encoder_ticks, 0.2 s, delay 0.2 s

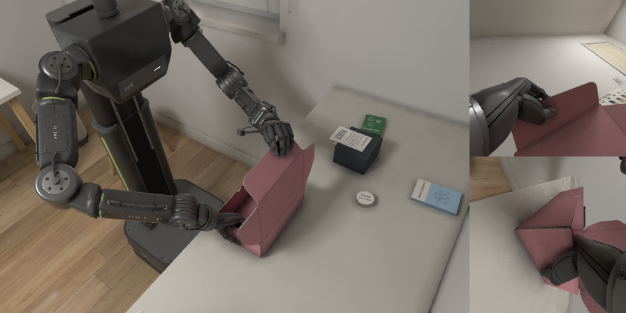R joints 54 44 -79 83 77 -26 -68, 593 -169 822, 59 -9 -80, 6 100 -7, 4, tips 11 32 103, 20 48 104, 3 49 104, -10 49 101, -23 48 92. L joints 30 15 -36 89 -15 7 50, 623 -18 1054, 69 -65 -30, -27 15 -95, 0, tips 14 -35 103, 19 -48 106, 3 -42 103, -10 -40 102, -23 -42 92. Torso joints 756. Base. Camera 954 -533 1665, -48 52 -71, 79 61 -9
2661,2552,1146,2988,2924,1752,1269,4,11,32,103,20,48,104,3,49,104,-10,49,101,-23,48,92,2385,2221,1641,3059,1877,2126,2622,0,14,-35,103,19,-48,106,3,-42,103,-10,-40,102,-23,-42,92,756,0,0,2048

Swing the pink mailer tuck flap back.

2655,2548,1145,2972,2946,1759,1240,0,17,62,86,17,33,97,4,41,100,-10,48,100,-23,47,91,2322,2155,1709,2999,1853,2260,2552,0,13,-49,97,17,-34,100,4,-38,101,-10,-40,102,-23,-43,92,755,0,0,2048
